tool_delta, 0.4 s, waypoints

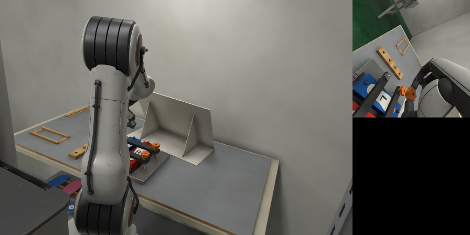R -173 504 1047, 19 88 43, -89 -2 45, 16, tips 24 40 154, 25 91 156, 9 64 89, -14 61 80, -31 59 72. Base. Camera 683, 4 39 92, 99 -11 0

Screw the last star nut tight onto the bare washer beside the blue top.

R557550537496500494484t501506498i501494498m500499500r500500500l501499500 B500500500
